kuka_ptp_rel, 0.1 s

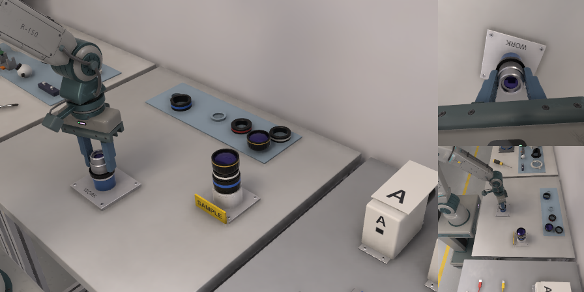R joints 4 4 11 133 -1 44 167, 390 37 64, 0 0 -100, -34 94 0, 39. Torso joints 437. Camera -23 -741 683, 56 59 -58, 70 -72 -6

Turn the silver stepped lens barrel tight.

GRIP(32.3)
